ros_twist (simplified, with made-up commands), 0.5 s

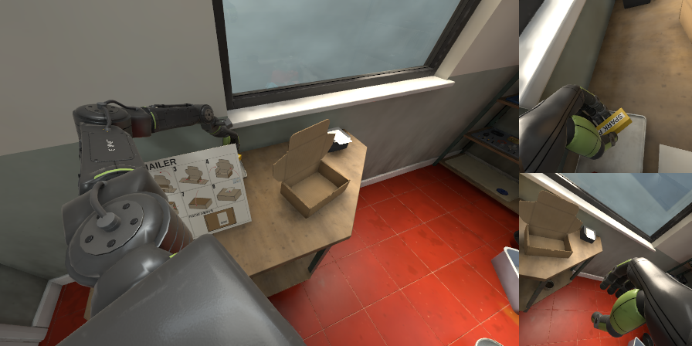R 436 -198 425, 13 11 -99, 74 65 17, 37, tips 15 21 124, 21 73 125, 4 73 125, -12 74 122, -28 76 109. L 424 586 119, -13 -22 -97, -96 -21 17, 18, tips 16 -31 124, 20 -66 126, 3 -63 125, -12 -60 122, -28 -61 109. Base. Head 46 46. Camera 78 59 639, 48 50 -72, 72 -70 0

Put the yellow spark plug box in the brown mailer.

right_twist: {linear: {x: -0.001, y: -0.001, z: 0.000}, angular: {x: 0.00, y: 0.00, z: 0.00}}
right_gripper: {position: 0.038}
right_thumb: {thumb_x: 0.000, thumb_y: 0.000, thumb_z: 0.000}
right_index: {index_x: 0.000, index_y: 0.000, index_z: 0.000}
right_middle: {middle_x: 0.000, middle_y: 0.000, middle_z: 0.000}
right_ring: {ring_x: 0.000, ring_y: 0.000, ring_z: 0.000}
right_little: {little_x: 0.000, little_y: 0.000, little_z: 0.000}
left_twist: {linear: {x: 0.012, y: -0.096, z: 0.145}, angular: {x: 0.25, y: 0.22, z: 0.21}}
left_gripper: {position: 0.003}
left_thumb: {thumb_x: -0.001, thumb_y: 0.002, thumb_z: 0.001}
left_index: {index_x: 0.000, index_y: 0.000, index_z: 0.000}
left_middle: {middle_x: 0.000, middle_y: 0.000, middle_z: 0.000}
left_ring: {ring_x: 0.000, ring_y: 0.000, ring_z: 0.000}
left_little: {little_x: 0.000, little_y: 0.000, little_z: 0.000}
cmd_vel: {linear: {x: 0.000, y: 0.000}, angular: {z: 0.000}}
head: {pan: 0.00, tilt: 0.00}
